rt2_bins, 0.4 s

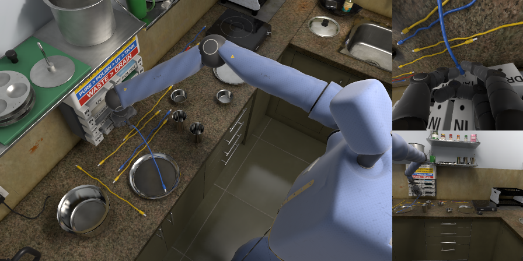R 1022 -64 136, 32 -27 -91, 46 88 -10, 0, tips 0 -7 166, 15 15 176, -15 -25 119. Base. Camera 200 567 1502, 30 -47 -83, -84 -54 0

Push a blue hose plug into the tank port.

0 133 128 128 128 121 133 255 128 128 128 128 128 128 128 128 128 128 128 128
